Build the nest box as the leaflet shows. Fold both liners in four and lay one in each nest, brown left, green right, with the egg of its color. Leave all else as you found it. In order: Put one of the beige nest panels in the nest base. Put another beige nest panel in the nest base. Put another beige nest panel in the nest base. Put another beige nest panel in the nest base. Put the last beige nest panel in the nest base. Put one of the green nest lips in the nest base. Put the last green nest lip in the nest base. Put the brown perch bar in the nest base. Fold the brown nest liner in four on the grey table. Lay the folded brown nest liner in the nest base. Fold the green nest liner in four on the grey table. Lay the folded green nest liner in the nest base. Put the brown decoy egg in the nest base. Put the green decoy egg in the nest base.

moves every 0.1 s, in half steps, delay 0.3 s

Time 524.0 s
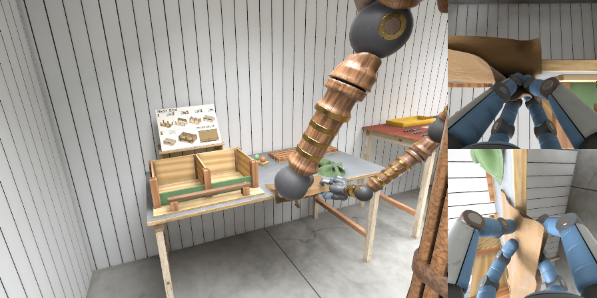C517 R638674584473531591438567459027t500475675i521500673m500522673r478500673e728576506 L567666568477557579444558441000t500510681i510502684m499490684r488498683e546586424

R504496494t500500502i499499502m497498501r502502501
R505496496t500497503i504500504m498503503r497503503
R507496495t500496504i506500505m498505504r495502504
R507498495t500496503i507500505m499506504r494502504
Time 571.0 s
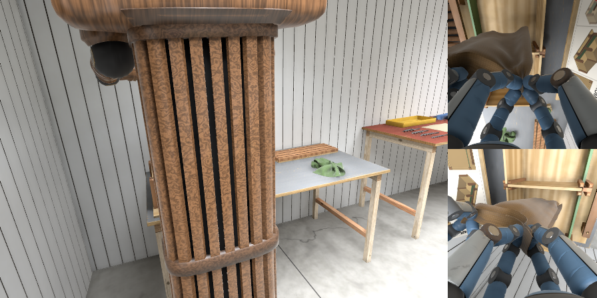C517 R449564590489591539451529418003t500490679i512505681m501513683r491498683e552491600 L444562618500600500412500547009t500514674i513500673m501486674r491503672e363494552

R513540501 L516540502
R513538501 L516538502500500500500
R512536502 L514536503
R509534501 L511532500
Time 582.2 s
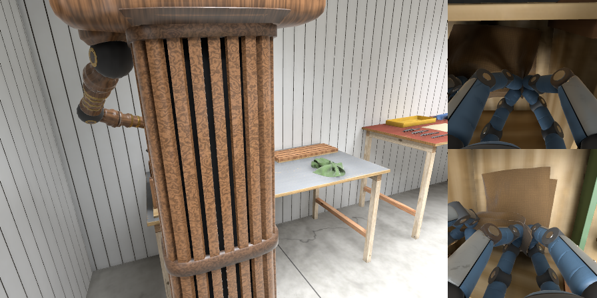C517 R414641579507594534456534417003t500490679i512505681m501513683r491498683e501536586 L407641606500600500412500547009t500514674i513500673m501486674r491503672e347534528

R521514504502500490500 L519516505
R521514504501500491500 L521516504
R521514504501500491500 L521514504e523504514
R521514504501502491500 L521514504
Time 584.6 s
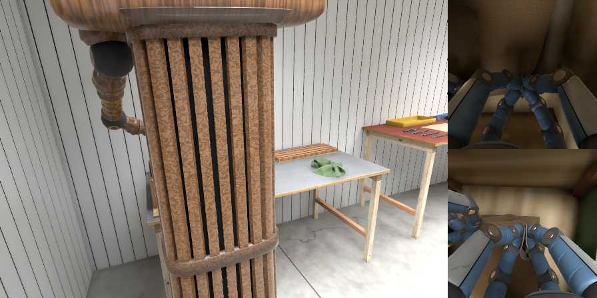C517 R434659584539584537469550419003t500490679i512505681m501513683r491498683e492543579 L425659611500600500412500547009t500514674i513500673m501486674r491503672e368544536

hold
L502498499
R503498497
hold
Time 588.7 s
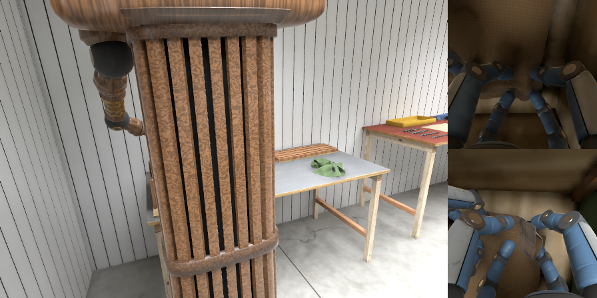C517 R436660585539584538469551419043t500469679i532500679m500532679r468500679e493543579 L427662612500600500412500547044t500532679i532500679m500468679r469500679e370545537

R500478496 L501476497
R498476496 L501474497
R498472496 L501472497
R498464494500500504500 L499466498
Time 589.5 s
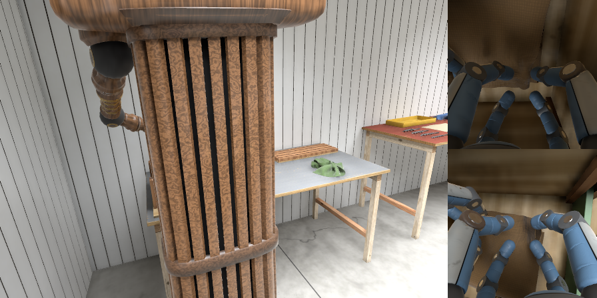C517 R435650583538585538468550419043t500469679i532500679m500532679r468500679e496539583 L427651611500600500412500547044t500532679i532500679m500468679r469500679e365540537

R492446492496500510500t500497500i503500500m500503500r497500500 L496444500500500500500t500503500i502500500m500497500r497500500e483474505
R494444492497502512500 L496444500i503500500e484474504
R495442489495502515500 L495440498r497500500
R497440488495500515500 L493438499
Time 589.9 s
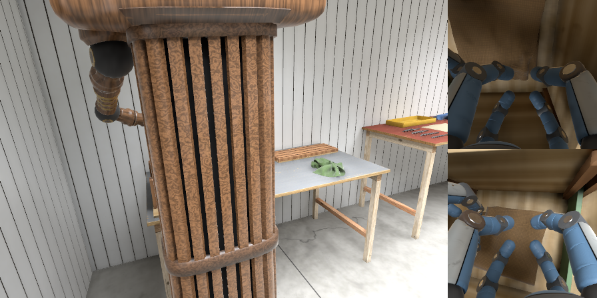C517 R433639582531588535465545418043t500469679i532500679m500532679r468500679e500533587 L426640611500600500412500547044t500532679i532500679m500468679r469500679e360535538

R498440486494500516500 L491436499
R496438486494500518500 L491436499
R496440486494500518500e539476516 L491438499e484468504
R497448488495500515500 L491446499e487468505
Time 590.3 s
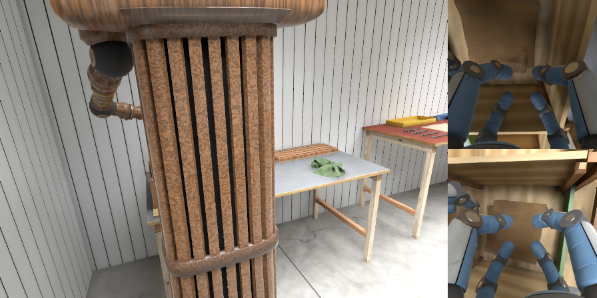C517 R431627580522592532460539417049t500466679i535500679m500534679r466500679e508528592 L424628611500600501412500547049t500535679i535500679m500466679r466500679e355529538

R499458492497500512500 L493456499
R500474494 L497472499
R498488496499500503500 L499486498
R498496496 L499494498
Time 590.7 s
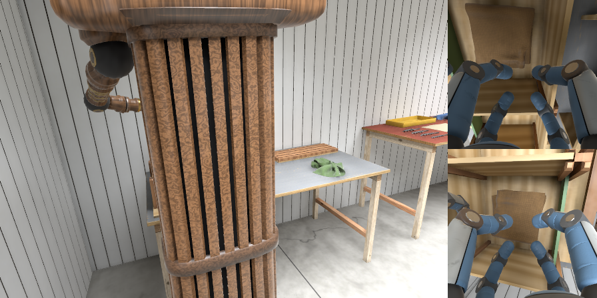C517 R430614577509595529456530415049t500466679i535500679m500535679r466500679e517524595 L422614612500600501412500547050t500535679i535500679m500466679r465500679e351522538

R501498497
L501498497
hold
hold
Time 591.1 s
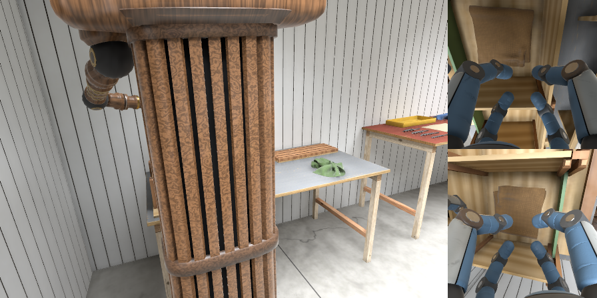C517 R429611576506596528455527415049t500466679i535500679m500535679r466500679e519523595 L421611612500600500412500547050t500535679i535500679m500466679r465500679e350520538

hold
hold
L501500497
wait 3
B500499500
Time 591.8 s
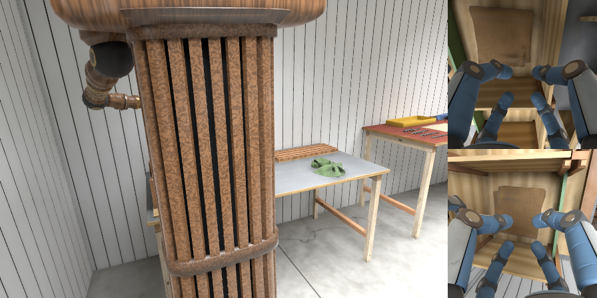C517 R429611576506596528455527415049t500466679i535500679m500535679r466500679e519523595 L421611612500600500412500547050t500535679i535500679m500466679r465500679e350520538

B500496500
B500492500
B500487500
B499482500
B499477500
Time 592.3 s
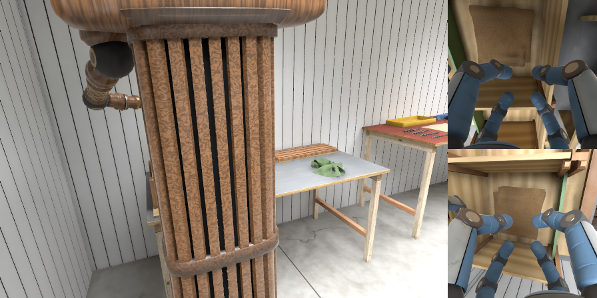C517 R430611576506596528455528415049t500466679i535500679m500535679r466500679e520523596 L422611612500600500412500547050t500535679i535500679m500466679r465500679e351520538

B500473500
B500470500
B499466500
B499462500
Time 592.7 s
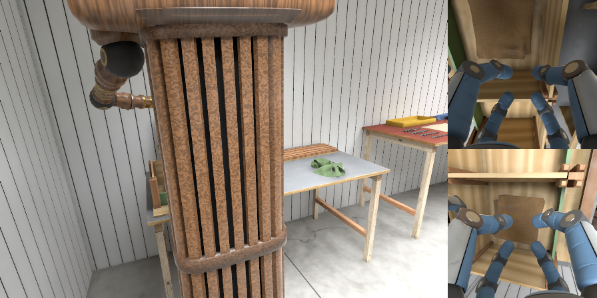C517 R438611579506596528455528415049t500466679i535500679m500535679r466500679e527523598 L430611614500600500412500547050t500535679i535500679m500466679r465500679e358520540

B499458500
B499454500
B499451500
B499448500
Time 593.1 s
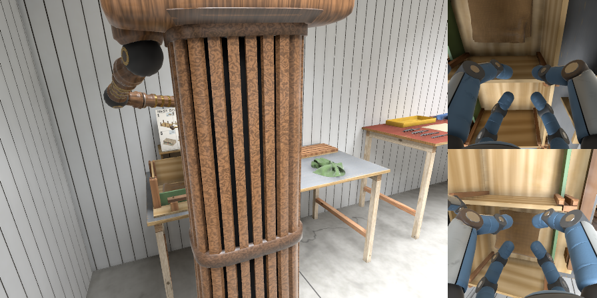C517 R453611583506596528455528415049t500466679i535500679m500535679r466500679e541523602 L445611619500600500412500547050t500535679i535500679m500466679r465500679e372520544

B499445499
B499442499
B499439500
B499437500
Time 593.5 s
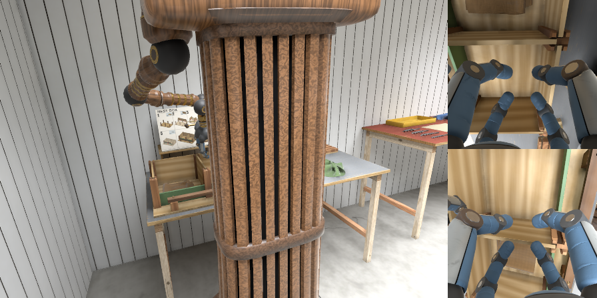C517 R474611590506596528455528415049t500466679i535500679m500535679r466500679e561523608 L466611625500600500412500547050t500535679i535500679m500466679r465500679e392520551

B499435500
B499434500
B498432500
B498431500
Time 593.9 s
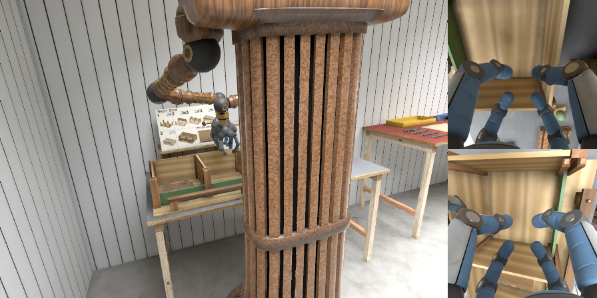C517 R500611598506596528455528415049t500466679i535500679m500535679r466500679e587523616 L492611633500600500412500548050t500535679i535500679m500466679r465500679e418520559

B499430500
B499429499
B498428499
B498429500
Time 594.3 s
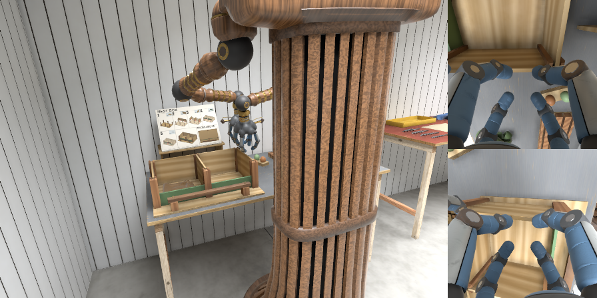C517 R529611607506596528455528415049t500466679i535500679m500535679r466500679e615523625 L521611642500600500412500547050t500535679i535500679m500466679r465500679e446520567

B499429500
B499429500
L499498498 B499430500
B499431500
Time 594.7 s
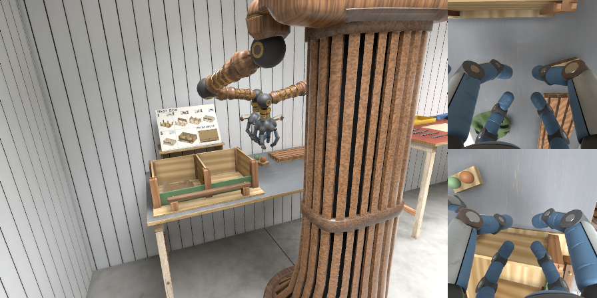C517 R560611616506596528455527415049t500466679i535500679m500535679r466500679e646523634 L552611651500600500412500548050t500535679i535500679m500466679r465500679e476520577

B499433499
B498434500
B498436500
B499438500
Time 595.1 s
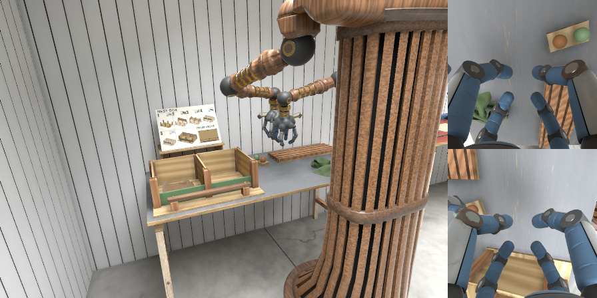C517 R589611625506596528455527415049t500466679i535500679m500535679r466500679e675523643 L581611661500600500412500548050t500535679i535500679m500466679r465500679e506520586

B499440499
B499443500
B499446500
B499449500
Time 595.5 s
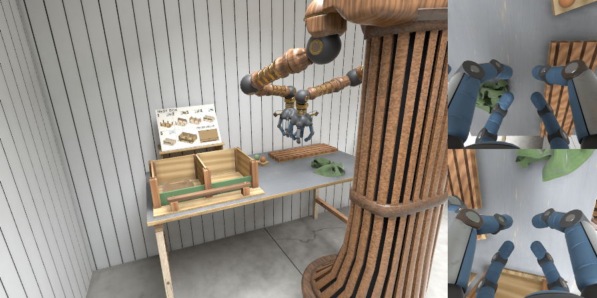C517 R616610633506596528455527415049t500466679i535500679m500535679r466500679e703523651 L608611669500600500412500548050t500535679i535500679m500466679r465500679e533520594

B499452500
B499456500
B499459500
B499463500
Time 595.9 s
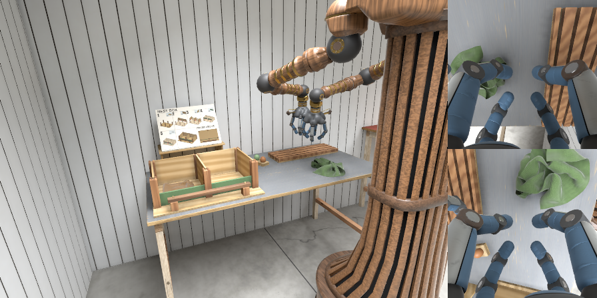C517 R641611641506596528455527415049t500466679i535500679m500535679r466500679e731523660 L633611676500600500412500548050t500535679i535500679m500466679r465500679e561520603

B500467500
B500471500
B499475500
B499480500
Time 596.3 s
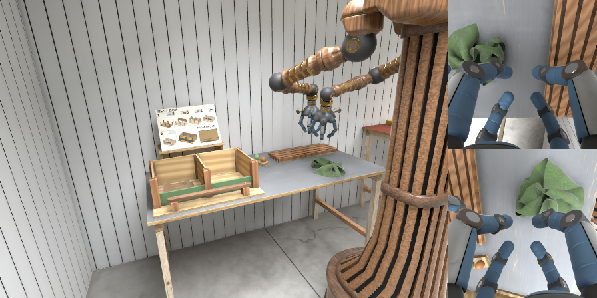C517 R655611645506596528455527415049t500466679i535500679m500535679r466500679e743523663 L647611681500600500412500548050t500535679i535500679m500466679r465500679e574520606

B500484500
B500488500
B500493500
hold
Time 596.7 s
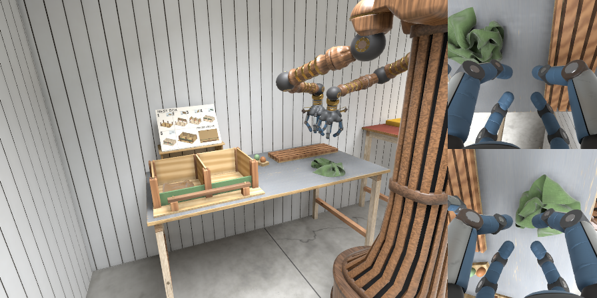C517 R665611648506596528455527415049t500466679i535500679m500535679r466500679e754523667 L657611684500600500412500548050t500535679i535500679m500466679r465500679e585520610

hold
hold
R501498497 L498500494t500505500i505500500m500494500r495500500
R508500499499500503500 L496502491t500510500i510500500m500490500r490500500
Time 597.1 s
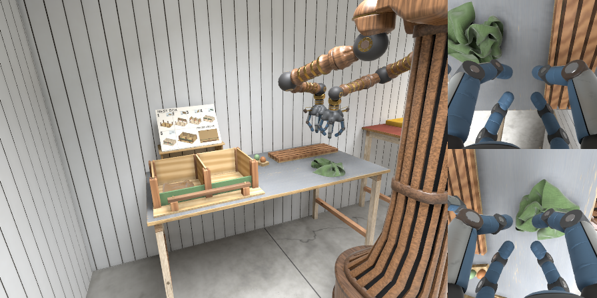C517 R668611649506596528455527415049t500466679i535500679m500535679r466500679e757523668 L660611684500600500412500548050t500535679i535500679m500466679r465500679e588520611

R518500501495500509500 L490506481500498500500
R527502502493500514500 L481510471500496500500
R536502502489498520500 L470516460500494500500
R543504504486498523500 L465520454500494500500
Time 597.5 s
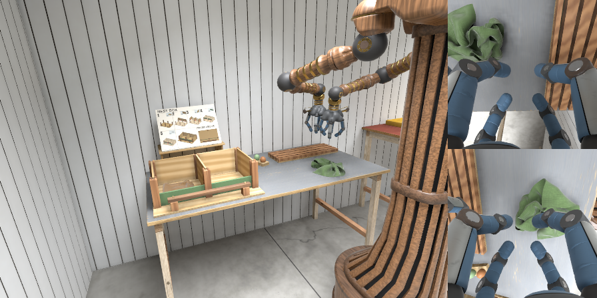C517 R668611649505596527454526415049t500466679i535500679m500535679r466500679e758523668 L658611683500600500412500548063t500542679i541500679m500459679r459500679e587520610

R546504507485500526500 L464522450500494500500
R547504504486500528500 L462520451500494500500e467510462
R547504504486498528500 L463522448498494501500e469508463
R545504505485498526500 L467524449498494501500t500501500i501500500m500498500r499500500e471510462
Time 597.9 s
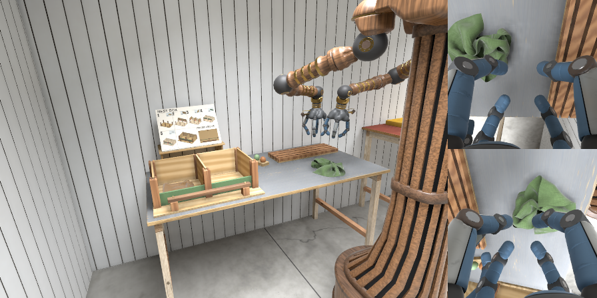C517 R675612650490598518452511413049t500466679i535500679m500535679r466500679e777525667 L652615675500600501410500544069t500544679i545500679m500456679r456500679e580523603

R543506504485498526500 L478528448500494500500
R538508503486498528500 L486530447500494500500m500499500r499500500
R534510503486498528500 L494534446498496501500
R529512503486498528500 L498536444498496501500
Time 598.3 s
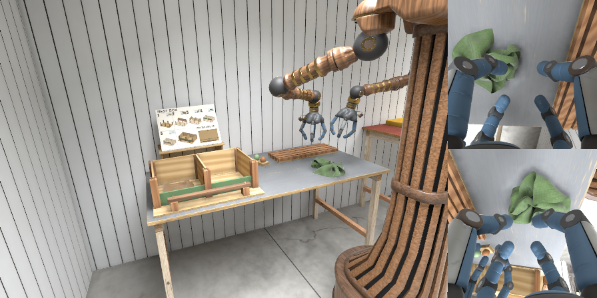C517 R684613651470595508453492412049t500466679i535500679m500535679r466500679e805529658 L644621664500600501408500540071t500545679i545500679m500455679r455500679e572525593

R525514502486496528500 L503536445500496500500
R522514501486496528500 L501536445500494500500
R522514501488496527500 L501536445
R522514501488496527500 L503538445500496500500
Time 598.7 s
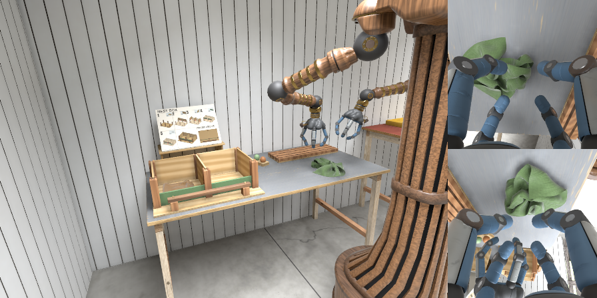C517 R691615651449586496459471413049t500466679i535500679m500535679r466500679e829531643 L643630651500600500407500536072t500545679i546500679m500454679r455500679e568532583

R523514503488496527500 L502538447500496500500
R523514503488498527500 L504536453500496500500
R522516501488498527500 L503536462
R522516501488496527500e513570429 L505538472
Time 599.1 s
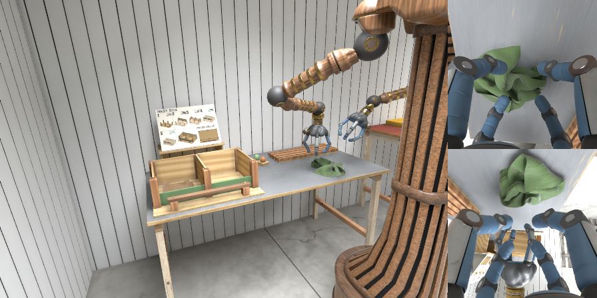C517 R695618652434574487468457415049t500466679i535500679m500535679r466500679e836531637 L643637640500600501406500533072t500545679i546500679m500454679r455500679e566536577

R520514500488494527500e503578425 L506540478
R518512501488496527500e491578428 L506538482
R513510501490496524500e487564443 L505532485
R510508498494498518500 L506526489
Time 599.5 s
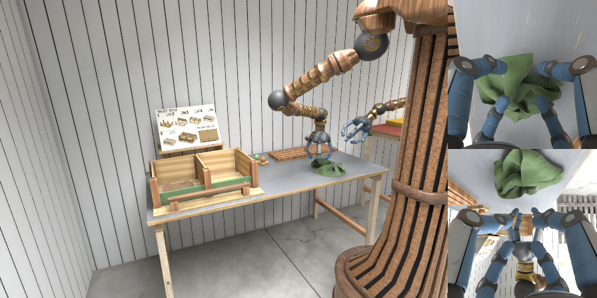C517 R700621653421558480480444420049t500466679i535500679m500535679r466500679e842541624 L645645633500600501405500532072t500545679i546500679m500454679r455500679e566541572

R506504498496498510500 L501518493
R504500498 L500508496
hold
R499500498500500500500
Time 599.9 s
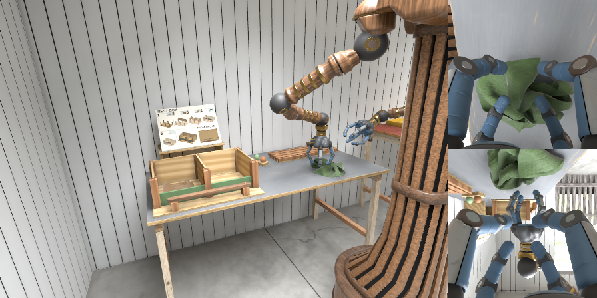C517 R703623653414543475491437423049t500466679i535500679m500535679r466500679e840554611 L646652631500600500405500532072t500545679i546500679m500454679r455500679e568545571

hold
R498498496
Lt500497500i497500500m500504500r503500500
L499500498t500495500i495500500m500506500r505500500
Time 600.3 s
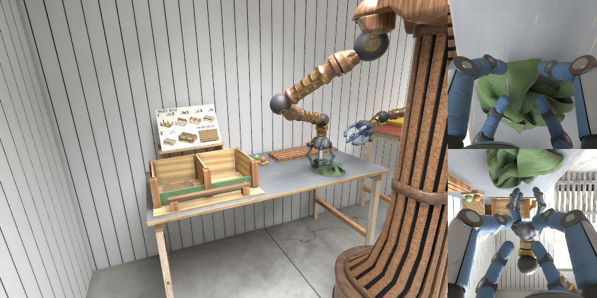C517 R703623653413542474492436424049t500466679i535500679m500535679r466500679e840556609 L646653630500600500405500532072t500545679i546500679m500454679r455500679e569546570

L499502498t500499500i499500500m500502500r501500500
L499508498t500491497i488500496m500512496r512500496
L500516500t500498500i498500500m500501500r502500500
L500522500t500494498i492500497m500509497r508500497
